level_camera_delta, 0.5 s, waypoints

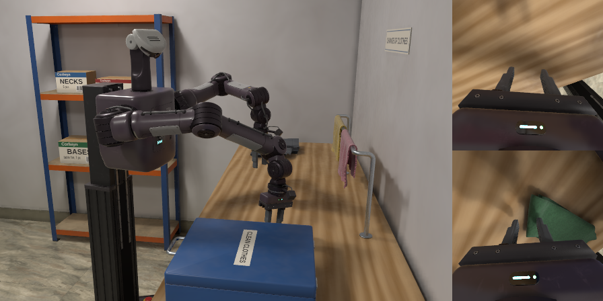R 164 634 1337, -9 99 -5, -87 -10 -48, 36. L 142 509 1681, 0 100 0, -65 0 -76, 54. Base. Camera 674, 0 26 97, 100 0 0

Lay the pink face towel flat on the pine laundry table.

R502465504512496496509 L500500500 B500500500
